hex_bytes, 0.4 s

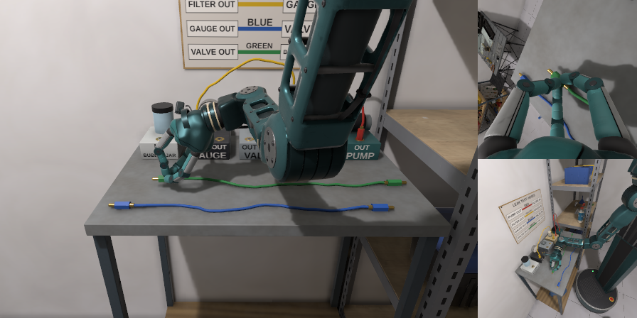R -158 346 625, -56 83 -1, 83 55 6, 2, tips 0 -2 147, 12 7 151, -11 6 151. Base. Camera 384, 0 45 90, 100 0 0

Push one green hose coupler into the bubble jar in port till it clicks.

90375C75767B881511FFF80082A7DC7D97E67CD8337E67CD800800800
